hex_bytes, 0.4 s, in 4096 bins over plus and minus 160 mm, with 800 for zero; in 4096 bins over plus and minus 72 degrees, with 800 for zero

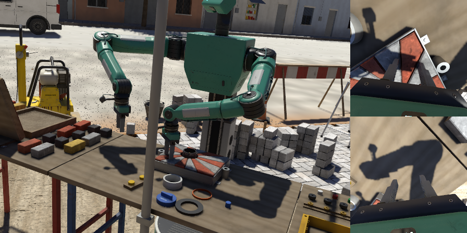R -215 598 1654, 0 100 0, -40 0 92, 54. L 34 682 1575, 1 100 0, -39 0 92, 48. Base. Camera 748, 3 30 95, 100 -9 0

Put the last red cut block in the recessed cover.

80080080080080080082C7C364E6F88008187F28F3800800800
